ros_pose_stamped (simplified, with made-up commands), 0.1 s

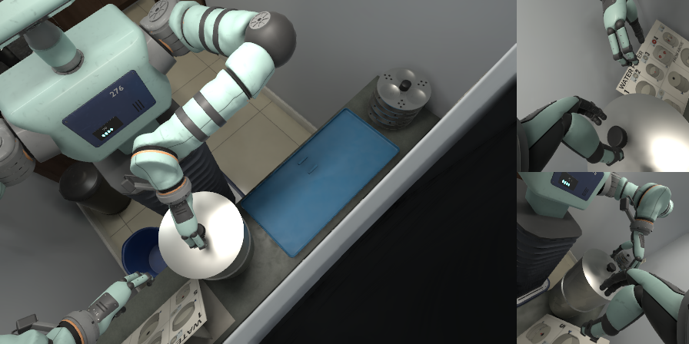R 423 -215 380, 0 0 -100, -17 99 0, 56, tips 12 5 105, 18 74 105, 3 74 105. L 401 -44 366, 0 0 -100, -94 34 0, 50, tips 12 -8 105, 18 -71 105, 3 -71 105. Base. Camera 611 15 989, -31 20 -93, 68 73 -7
right_pose: {position: {x: 0.4230, y: -0.2154, z: 0.3796}, orientation: {x: -0.084, y: 0.996, z: 0.001, w: 0.002}}
right_gripper: {position: 0.0562}
right_thumb: {thumb_x: 0.0123, thumb_y: 0.0050, thumb_z: 0.1047}
right_index: {index_x: 0.0180, index_y: 0.0742, index_z: 0.1054}
right_middle: {middle_x: 0.0032, middle_y: 0.0735, middle_z: 0.1054}
left_pose: {position: {x: 0.4013, y: -0.0443, z: 0.3658}, orientation: {x: 0.575, y: -0.818, z: 0.001, w: 0.002}}
left_gripper: {position: 0.0497}
left_thumb: {thumb_x: 0.0124, thumb_y: -0.0083, thumb_z: 0.1048}
left_index: {index_x: 0.0176, index_y: -0.0707, index_z: 0.1054}
left_middle: {middle_x: 0.0032, middle_y: -0.0707, middle_z: 0.1052}
base: {forward: 0.0000, left: 0.0000, turn_left: 0.000}

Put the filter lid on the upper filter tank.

right_pose: {position: {x: 0.4229, y: -0.2155, z: 0.3796}, orientation: {x: -0.084, y: 0.996, z: 0.001, w: 0.002}}
right_gripper: {position: 0.0564}
right_thumb: {thumb_x: 0.0124, thumb_y: 0.0052, thumb_z: 0.1047}
right_index: {index_x: 0.0180, index_y: 0.0749, index_z: 0.1053}
right_middle: {middle_x: 0.0032, middle_y: 0.0737, middle_z: 0.1054}
left_pose: {position: {x: 0.4016, y: -0.0435, z: 0.3534}, orientation: {x: 0.575, y: -0.818, z: 0.001, w: 0.002}}
left_gripper: {position: 0.0496}
left_thumb: {thumb_x: 0.0125, thumb_y: -0.0091, thumb_z: 0.1047}
left_index: {index_x: 0.0175, index_y: -0.0699, index_z: 0.1053}
left_middle: {middle_x: 0.0032, middle_y: -0.0702, middle_z: 0.1054}
base: {forward: 0.0000, left: 0.0001, turn_left: 0.000}
